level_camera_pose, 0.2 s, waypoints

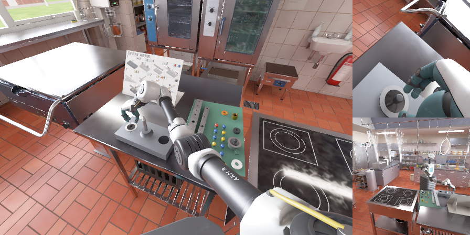R -225 523 528, -5 100 0, -95 -5 32, 27, tips 15 26 124, 24 68 126, 7 68 125, -10 40 66, -22 39 59. Base. Head -17 44. Camera 622, 0 69 72, 100 0 0
R444631382495600500405495532027t500500500i500500500m500500500r500500500l500500500 B500500500 E500500

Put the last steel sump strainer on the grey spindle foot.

R455629384495600500406495534027i501502500 B500500501
